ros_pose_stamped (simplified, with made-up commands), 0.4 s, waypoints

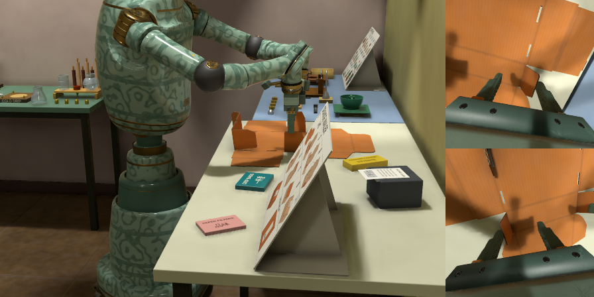R 540 -74 96, -2 23 -97, -14 96 23, 72. L 513 147 88, -9 -8 -99, -16 98 -6, 72. Base. Camera 854 -2001 610, -26 92 -29, 96 27 -2
right_pose: {position: {x: 0.5405, y: -0.0736, z: 0.0961}, orientation: {x: 0.070, y: -0.991, z: -0.116, w: 0.004}}
right_gripper: {position: 0.0719}
left_pose: {position: {x: 0.5125, y: 0.1474, z: 0.0883}, orientation: {x: 0.079, y: -0.995, z: 0.037, w: 0.051}}
left_gripper: {position: 0.0717}
base: {forward: 0.0000, left: 0.0000, turn_left: 0.000}

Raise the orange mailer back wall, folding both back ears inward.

right_pose: {position: {x: 0.5390, y: -0.0671, z: 0.0830}, orientation: {x: 0.069, y: -0.986, z: -0.148, w: 0.010}}
right_gripper: {position: 0.0718}
left_pose: {position: {x: 0.5186, y: 0.1550, z: 0.0570}, orientation: {x: 0.073, y: -0.986, z: 0.016, w: 0.146}}
left_gripper: {position: 0.0520}
base: {forward: -0.0001, left: 0.0001, turn_left: 0.000}
